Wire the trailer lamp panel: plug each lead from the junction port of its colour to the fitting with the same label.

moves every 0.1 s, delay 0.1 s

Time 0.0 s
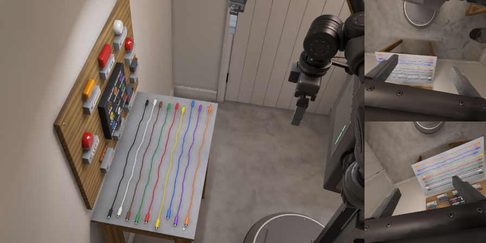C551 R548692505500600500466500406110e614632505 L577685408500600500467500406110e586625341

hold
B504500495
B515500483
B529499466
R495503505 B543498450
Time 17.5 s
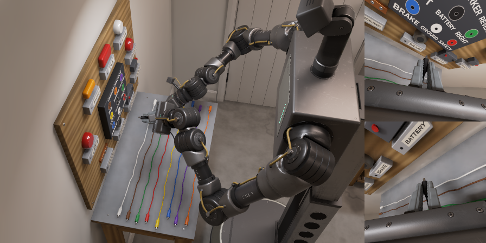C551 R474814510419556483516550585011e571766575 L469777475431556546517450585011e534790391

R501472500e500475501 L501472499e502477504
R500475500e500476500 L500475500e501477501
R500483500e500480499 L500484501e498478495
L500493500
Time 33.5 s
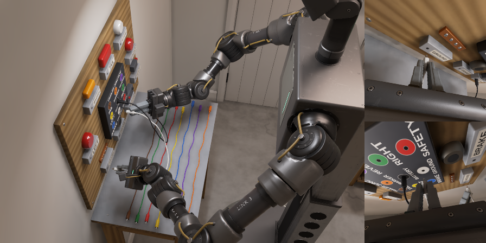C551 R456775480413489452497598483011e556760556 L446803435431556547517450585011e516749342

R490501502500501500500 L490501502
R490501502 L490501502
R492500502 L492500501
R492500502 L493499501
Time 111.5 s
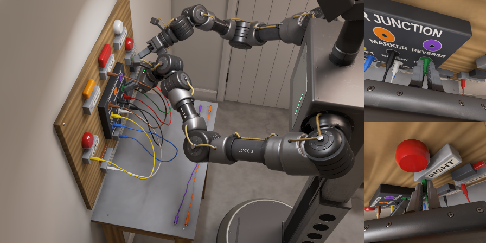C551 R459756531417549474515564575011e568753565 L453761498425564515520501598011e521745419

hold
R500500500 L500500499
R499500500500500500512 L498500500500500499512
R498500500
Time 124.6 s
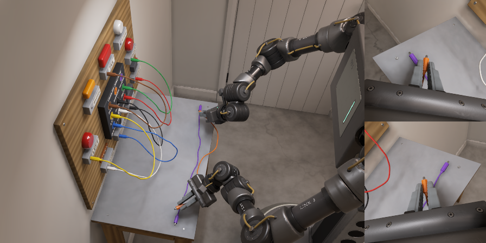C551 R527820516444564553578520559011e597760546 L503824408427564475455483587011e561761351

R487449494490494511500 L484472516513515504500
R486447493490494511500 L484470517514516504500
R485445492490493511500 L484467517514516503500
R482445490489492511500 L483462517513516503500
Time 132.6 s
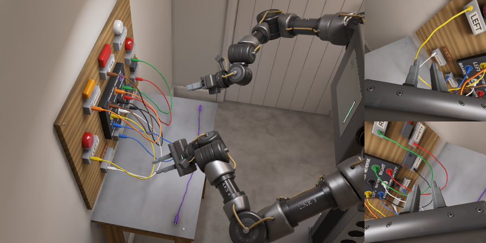C551 R512776511418553521554560559023e594737563 L482775420417555499465447577023e549745351

R522561513512513488500 L530558489483494491500
R520562513511513487500 L530556487482495490500
R518560513511513486500 L529555486482494490500
R516558514510514486500 L525553486484492490500
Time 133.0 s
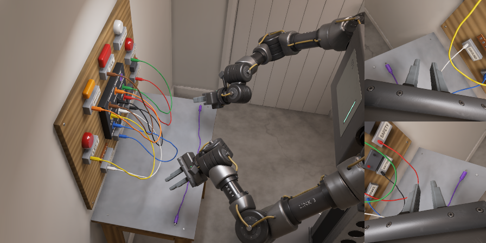C551 R521798517432560542572541556023e598756551 L493797416424562480453469583023e556758359

R514553514509515487500 L522549486485489491500
R511544516508516488500 L517543486488486492500
R508537516507517488500 L512537487491484493500
R505526516505517489500 L504528489494481495500
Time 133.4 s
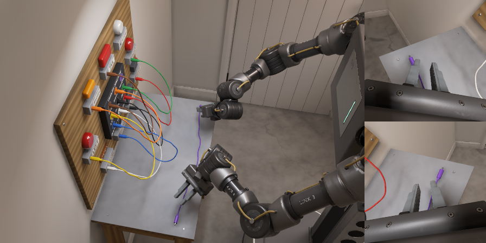C551 R527820523456564563588519543023e598764540 L502818409438565456438494578023e562766368

R502519515504517490500 L499522490497480497500
R500513514503517492500 L496517492499479499500
R499510513503516493500 L496514493499481499500
R500507511502513494500 L496510495499484499500
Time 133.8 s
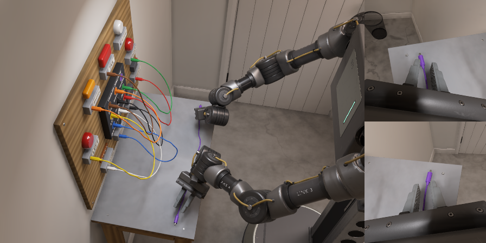C551 R527827529480565573597505522023e594766528 L501827406454564439419499559023e562766379

R500505508501509495500 L498507496500488500500
R500502504501505497500 L499503497
hold
L500500499500500500500
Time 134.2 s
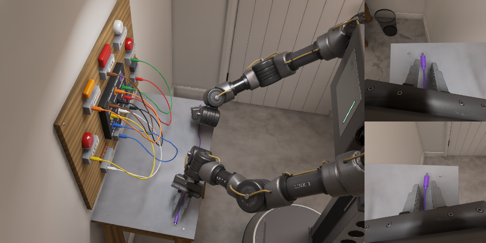C551 R527829532492564576599499511023e589764522 L501829404464564433412500547023e561764387

hold
hold
hold
R499504509500499501500 L498503495500503500500
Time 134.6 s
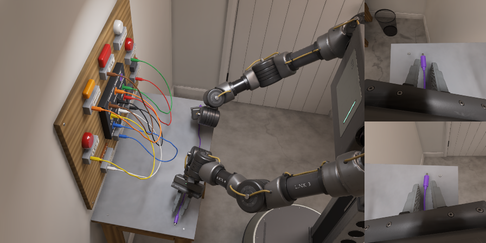C551 R527829531492564576599499511023e589764522 L501829404464564433412500547023e561764387

R498508517499497501500 L496507490500505500500
R498513518 L495512489500505500500
R499515510500498501500 L497514494
R500512504 L498512497
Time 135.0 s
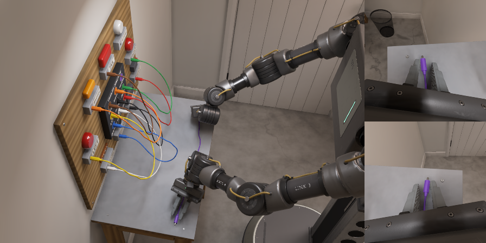C551 R527832536490565576599500513023e589763525 L499832402461564434414500552023e560764384

R500508501 L500508499
hold
hold
hold
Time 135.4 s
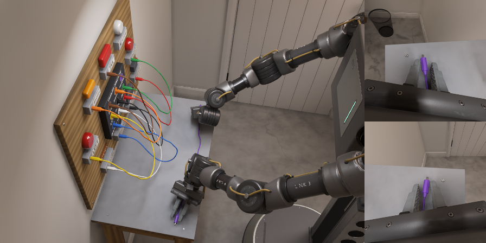C551 R527835537489564576599501514023e588762525 L499835401460564435415500552023e560763385

R500503500499500500492 L500503500500500499492
hold
hold
hold
R498503500499500500500
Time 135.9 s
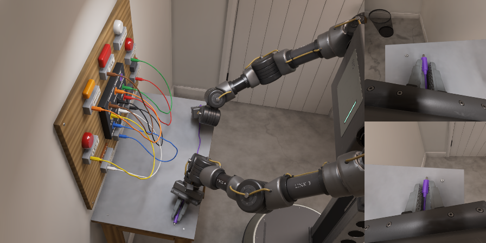C551 R527835537489564576599500514015e588762525 L499835401460564434415500552015e560763386

hold
hold
hold
R499503500499500500485 L500502500500500499486
hold
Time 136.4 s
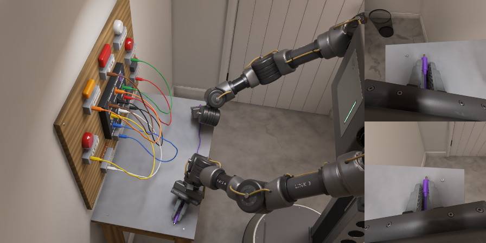C551 R527835537489564576599500514015e588762524 L499835401460564434415500552015e560763385

hold
hold
hold
hold
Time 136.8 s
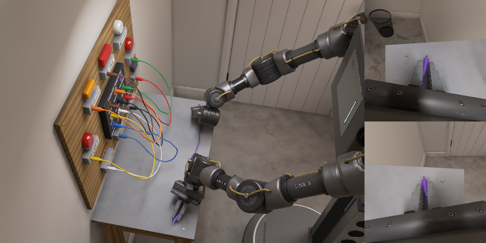C551 R527835537490564576599500514011e588762525 L499835401460564434415500552011e560763386

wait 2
R500492495500499501500 L503492503501501501500
R500482491499497502500 L506482506502502502500
R500476489499494504500 L508476506504504506500
R501477489499490506500 L510478505506506509500
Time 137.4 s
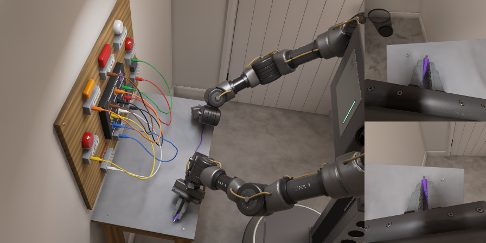C551 R527832535488565575599501515011e590763526 L500832402459565436415499553011e561764382

R501475489498488508500 L506476508508511510500
R498471489497487509500 L499472513508515508500
R496467491496488509500 L491468516507518506500
R495466492496488509500 L488467518507519505500
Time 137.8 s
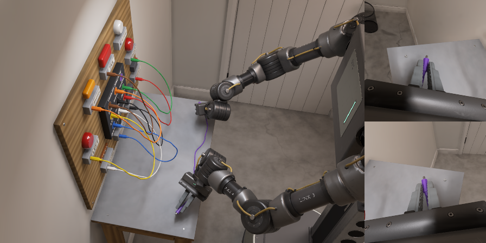C551 R527822531471565570595511529011e596766534 L502822405444565448424484563011e563767370

R496464493496488509500e513501518 L487466518507520504500
R497463492495488509500e512500516 L487464519507520504500
R496462492495488508500e511500515 L487464520506520504500
R496462492495489508500e510498516 L486463522506520503500
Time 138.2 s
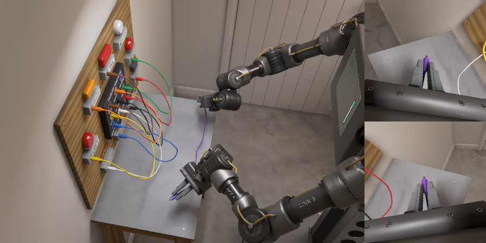C551 R525809528452564560587524543011e602766542 L497810412429564471444474578011e559762361

R494462491495488509500e508495516 L487462524506521503500
R493461490493488509500e506492518 L489459527506520503500
R491459488492486510500e502486522 L491455532507520503500
R489459485491486510500e496475528 L493452537507519502500
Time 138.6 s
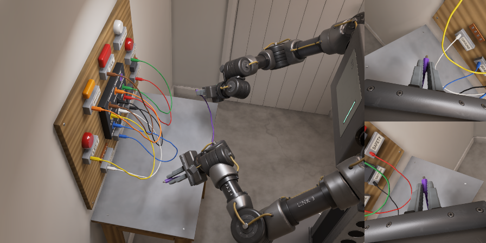C551 R523794525437562547576537553011e605765548 L493795421422562496467465588011e551749354

R487460483490486511500e487454539 L495451541507518502500
R486463482488486510500e482432549 L497452544507516502500
R486467483487486509500e487423551 L499453546507513501500
R486470484487486508500e498435542 L501454546507511501500
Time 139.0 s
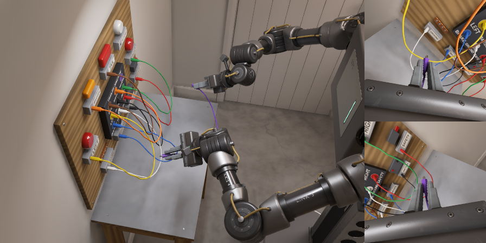C551 R519781519424557530562552559011e602750561 L491779434422560517487458590011e545739355

R486471483487486508500e506456530 L504455547507510501500
R486472482486487508500e509476519 L505456546506509501500
R484473481486487508500e510488514 L506457547506507500500
R483474481486488508500e508495508 L506458547506506500500
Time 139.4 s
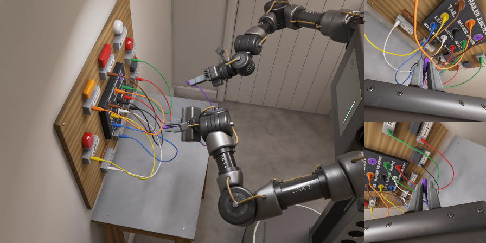C551 R514770513415552506545567559011e602731573 L491762452425557534501450586011e541734365

R482476482487488509500e507499506 L507459548505506500500
R483476482486488508500e505502503 L507459548505506500500
R484477482487488508500e503502502 L508459547505505500500
R485476482486488508500 L508459547506505499500
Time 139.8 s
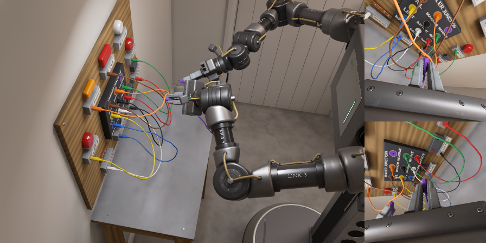C551 R507759504410540481526582550011e604730575 L494744472429554545509443582011e538727380

R486477483488489508500 L508462543505505500500
R488479485489490506500 L506466539505505500500
R490484488491492505500 L505473530504504500500
R493489491493494504500 L503480522
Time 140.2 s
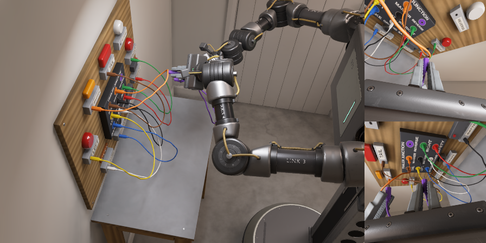C551 R502752499411528464513591540011e604731575 L497731487432551552513438578011e538718393

R497494495 L502489511501501500500
hold
hold
R500500500
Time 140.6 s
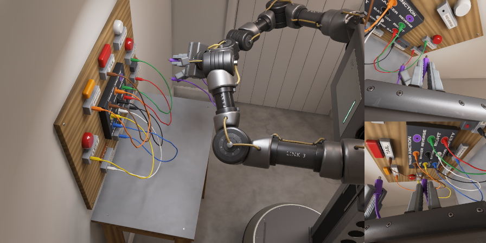C551 R499748496413521456506594533011e603732574 L498724495433550555515436575011e538714398

hold
hold
hold
B505500500
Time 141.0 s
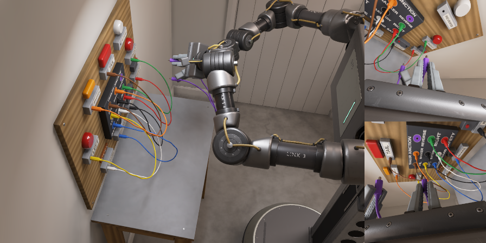C551 R499748496413521456506594533011e603732574 L498724495433550556515436575011e538715398

B517500500
B532500500
B544500500
B548500500
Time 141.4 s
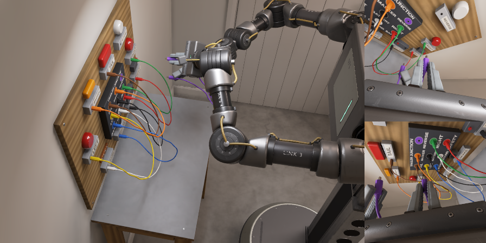C551 R495746497412521456506594534011e597732575 L494723496433549556515436575011e532715399

B544500500
B533500500
B517500500
hold
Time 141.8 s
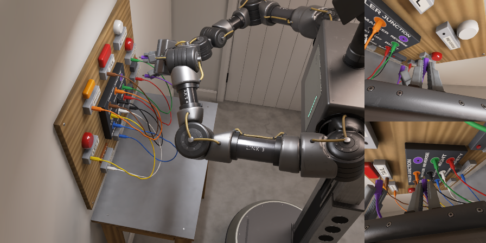C551 R473749501413522456507594533011e579732579 L471726500434550555514436576011e514715402

hold
hold
hold
hold
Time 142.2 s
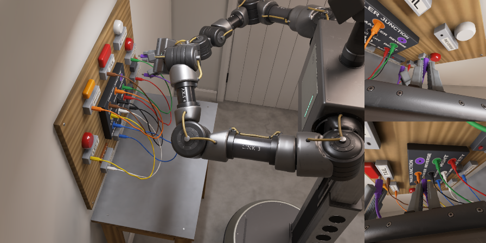C551 R474748501413521456506594533011e579732580 L472725500433550556515436575011e513715403

hold
hold
hold
hold
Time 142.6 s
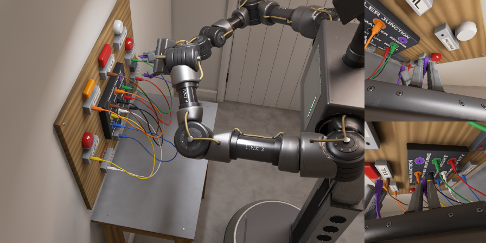C551 R474748501413522456506594533011e578732579 L472725500433550555515436575011e513715403

L508495499
hold
L497502500
R492503499 L492501503
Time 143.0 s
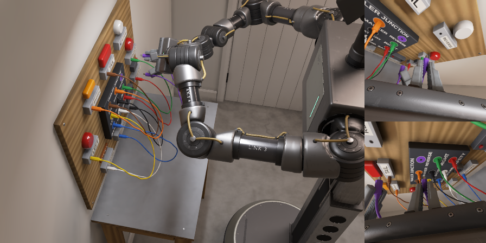C551 R475747501413521456506594533011e578732579 L474724500433549556515436575011e513715403

R485501496 L487497507
R479499493 L483491513
R474498491 L480489516
R473500492 L478489517
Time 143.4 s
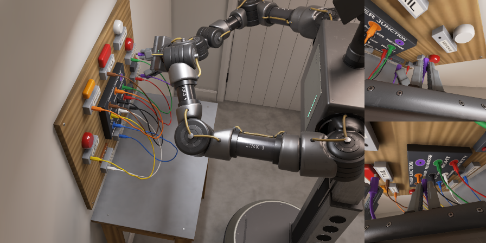C551 R470748500413521456506594533011e575732576 L469723502433550555515436576011e513712404

R475500494 L479491515501500501500
R482501496500500499500 L484493511
R491500497
hold
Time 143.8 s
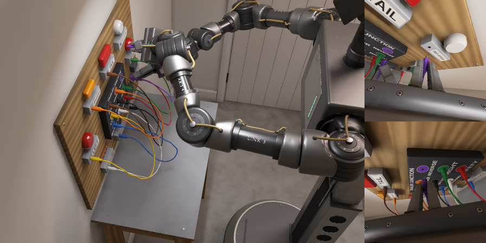C551 R460748497413522456506594533011e569732571 L461720508433549556515436575011e514707409

hold
hold
hold
L498501500
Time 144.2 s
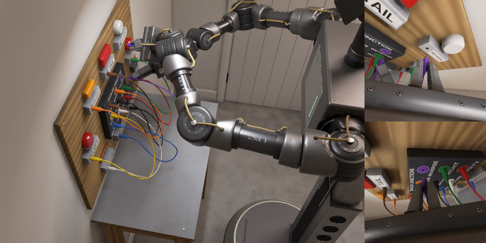C551 R460748497413522456507594534011e568732570 L461719508433549556516436575011e514707409

R496500501 L496500500
R493500501 L494500499
R492500501 L492499500
R492500500 L491500500
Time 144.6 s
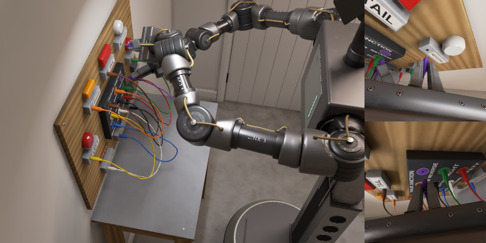C551 R459748498413522456507594533011e567732570 L460719509433549556515436575011e514707409

R492500502 L492500501
R492499502 L493500502
R492500502 L493500502
R492500501 L492501502
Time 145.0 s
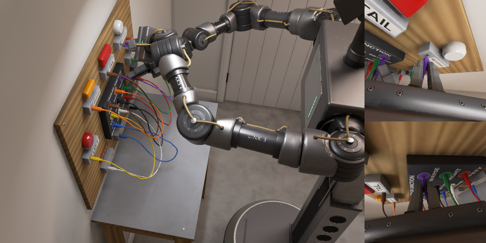C551 R456748498413522456507594533011e566731568 L457719509433549556516436575011e514705410

R490500501500501501500 L490501502
R488500501 L488501503
R486500502500502501500 L486501504501499501500
R485500502 L485502504
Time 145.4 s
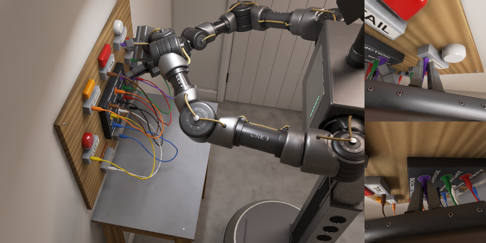C551 R454748498413522456507594534011e564731567 L455719509433550556515436575011e514705411

L487502504
R488500502 L489502503501499501500
hold
hold
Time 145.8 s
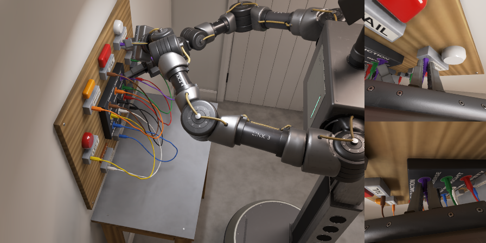C551 R453748498413522457507594534011e564731566 L454719509433549555515436575011e515704412

hold
hold
R492500502499501501500 L492501502501500500500
R496500501499500501500 L495501501
R499500501 L499501500501501500500
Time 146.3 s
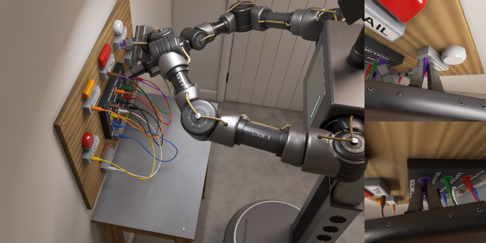C551 R453748498413522457507594534011e564731566 L454719509433549555515436575011e515704412

R502500500 L502501499
R503500500500500500500
L502501499
hold
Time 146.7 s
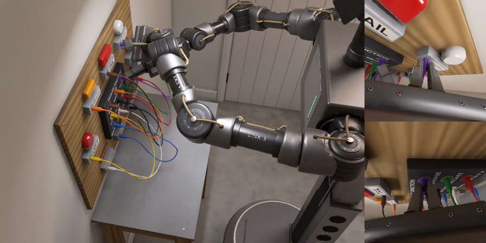C551 R453748498413521456506594533011e565731567 L454719509433549556516435575011e514705410

hold
R501500500 L500500499
R499500500500500500512 L499501500499500499512
hold
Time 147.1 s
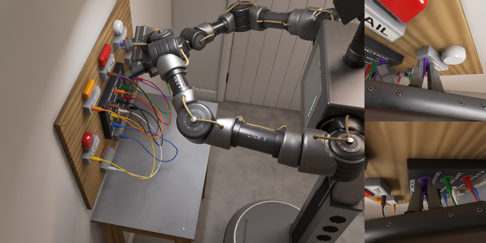C551 R453748498413522456506594533011e565731567 L454719509433548556516435574011e514705410

L499501500
hold
R501500501 L501499499
R511496503 L508494493
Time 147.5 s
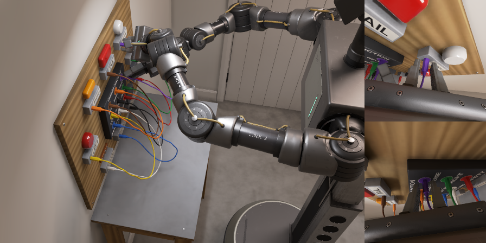C551 R453748498413521456506594533023e565731567 L454720510434549556515436575023e514705411

R522491505e513493517 L516489486
R531486501 L520488480
R534481495 L521490477
R538476487 L521493472
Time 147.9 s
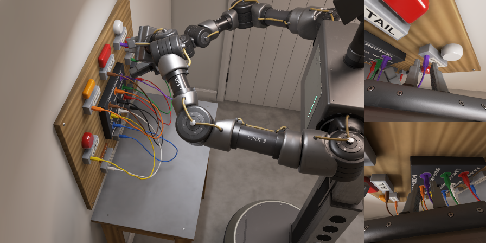C551 R460746500413522456506594533023e568730572 L458717505433549556515436575023e513705407

R543473482501500500500 L521495466500501501500
R546478483505500502500 L522497456500505504500
R546486487509501505500 L522499447500510507500
R541498494512501507500 L519501441500514510500
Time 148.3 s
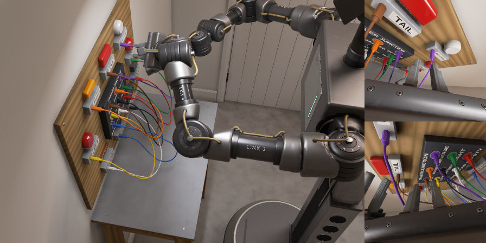C551 R475737495413522457506593535023e573727577 L467715494434548558518436574023e511709397

R535507498513501507500 L515503441500516512500
R527514504514501507500 L511505444500517513500
R523517507515501508500e519519504 L510506447500518514500
R521520511515502509500e522523503 L509507447500518515500
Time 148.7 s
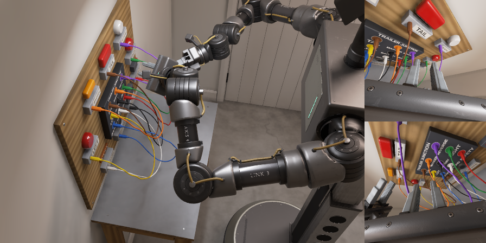C551 R488737493410521461499588548023e580730580 L472715474438540568538439570023e511719369

R520520513516502510500e525527502 L509508447500517515500
R521521518517502510500 L509511443499515516500
R521520523518502511500 L510515441499513517500
R521518529519502511500 L510520441499509517500
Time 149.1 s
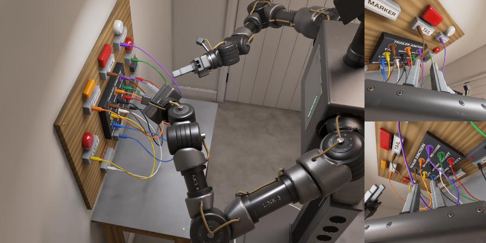C551 R496744497407518467491575565023e589739582 L475718454448529581563449559023e522730342

R520517533519501512500 L509524444499504517500
R518514539519501512500 L508529445499499517500
R517513543518501513540 L508532448499496516540
R516510548518501513540 L507536449499492516540
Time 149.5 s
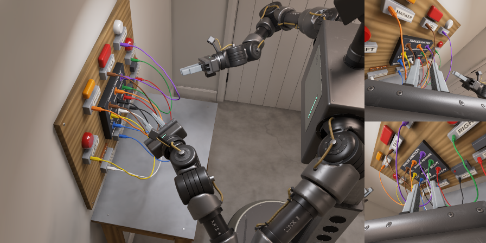C551 R504751508405512472483555581023e604744585 L479726432451520585578466553023e541738319

R516509551518501513540 L506538449500488516540
R515507553518501512540e533478516 L507540450500486516540
R515507553518501512540e528477514 L507541452500484515540
R514507551517501512540 L506540454500484515540
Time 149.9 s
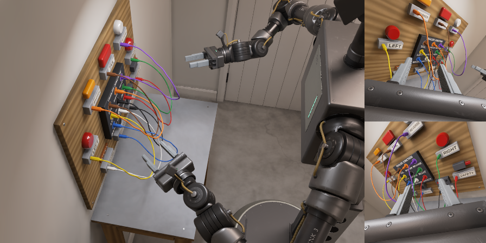C551 R510755526403503475477531592056e618739592 L482739412439509579577483562056e564744306

R512506547515501511533 L505538457500485514540
R509505538512501509500 L504530464500488511527
R507503529509501506500 L503523473501491508500
R504502516505500503500 L501513485501494505500
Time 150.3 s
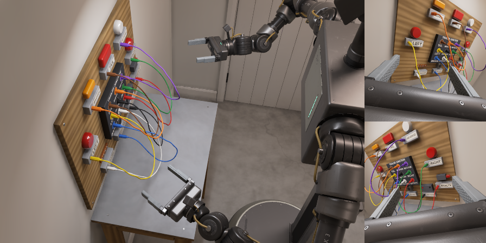C551 R516758547403493475475505597110e627732595 L484755394424495565565498576110e581751303

R501501506502500501500
hold
hold
R500500500
